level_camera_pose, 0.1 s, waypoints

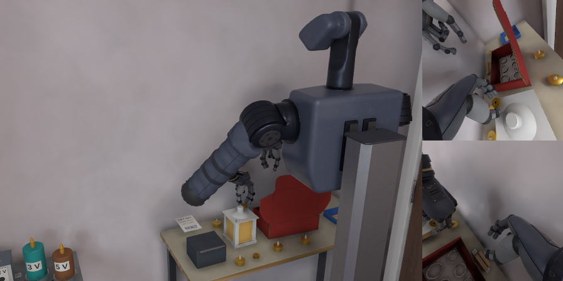R 259 681 1632, 0 100 0, -72 0 70, 29, tips 15 25 125, 24 69 126, 6 69 125, -10 40 66, -22 39 60. L 141 795 1522, 0 100 -1, -74 -1 -68, 27, tips 14 -26 124, 24 -67 125, 6 -68 125, -10 -41 59, -21 -40 54. Camera 1721, 0 33 95, 100 0 0
R565670658500600500428500570029t500500500i500500500m500500500r500500500l500500500 L535699631500600499426499432027t500500500i500500500m500500500r500500500l500500500

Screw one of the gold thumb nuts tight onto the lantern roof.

L535699631500600500465500406026t501500500r500501505l500500502
